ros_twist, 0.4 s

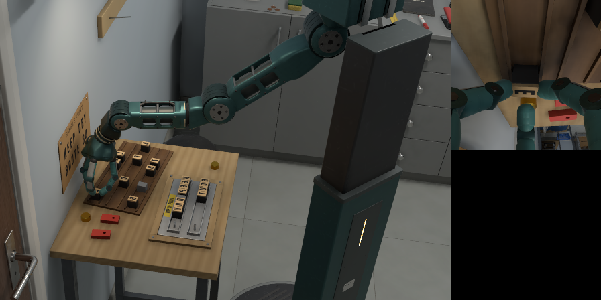R 369 531 44, -28 34 -90, -96 -19 22, 22, tips 0 -23 152, 18 10 152, -12 7 149. Base. Camera -946 1174 1239, 62 -53 -58, -61 -79 7

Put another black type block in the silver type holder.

twist: {linear: {x: -0.033, y: -0.038, z: 0.090}, angular: {x: 0.00, y: 0.00, z: 0.02}}
gripper: {position: 0.004}
thumb: {thumb_x: 0.000, thumb_y: 0.002, thumb_z: 0.000}
index: {index_x: 0.000, index_y: 0.000, index_z: 0.000}
middle: {middle_x: 0.000, middle_y: 0.000, middle_z: 0.000}
cmd_vel: {linear: {x: 0.000, y: 0.000}, angular: {z: 0.000}}
